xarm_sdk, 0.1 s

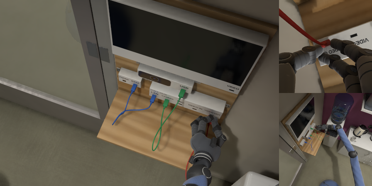R 1106 242 181, 36 82 -44, -76 53 36, 0, tips 0 -16 175, 15 18 178, -15 -4 173. Base. Camera 804 -200 1398, 4 43 -90, 100 -8 1
arm.set_servo_cartesian([1105.6, 241.7, 180.8, 140.3, 55.2, -159.0])
arm.set_gripper_position(2)
arm.move_thumb(0.0, -15.8, 175.0)
arm.move_index(15.2, 18.1, 178.3)
arm.move_middle(-15.2, -4.2, 172.6)
base.move(0.0, 0.0, 0.0)

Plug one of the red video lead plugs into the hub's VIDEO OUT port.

arm.set_servo_cartesian([1106.3, 244.7, 180.3, 140.1, 55.3, -159.3])
arm.set_gripper_position(0)
arm.move_thumb(0.0, 3.1, 166.4)
arm.move_index(15.2, -4.4, 168.9)
arm.move_middle(-15.2, -8.6, 170.2)
